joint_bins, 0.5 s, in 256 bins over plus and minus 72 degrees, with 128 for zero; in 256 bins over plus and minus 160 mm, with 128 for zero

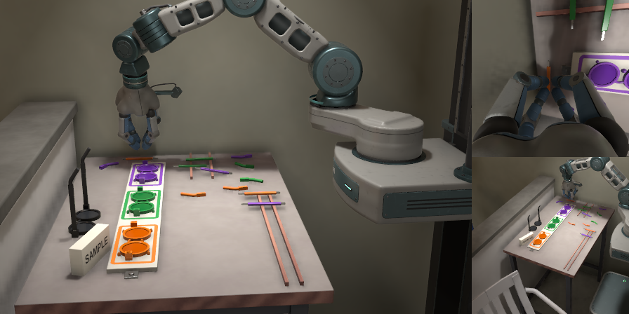R joints 57 -51 44 77 26 56 -71, 602 -290 55, -2 -25 -97, 74 65 -18, 14, tips 0 -16 157, 16 0 158, 0 16 158, -16 0 157. Torso joints 545. Base. Camera 540 1222 494, -11 -94 -31, -99 12 0

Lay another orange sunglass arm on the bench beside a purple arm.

125 133 131 123 130 129 124 22 128 128 128 128 128 128 128 128 128 128 128 128 128 128 128 128
